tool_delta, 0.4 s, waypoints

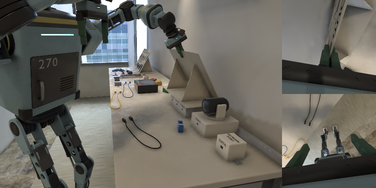R -164 12 661, 0 100 0, -42 0 -91, 110. L 237 103 1022, 49 86 14, -85 51 -15, 3. Base. Camera 417, 0 31 95, 100 1 0

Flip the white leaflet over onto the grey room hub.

R500500500 L500499504500500500497 B500500500
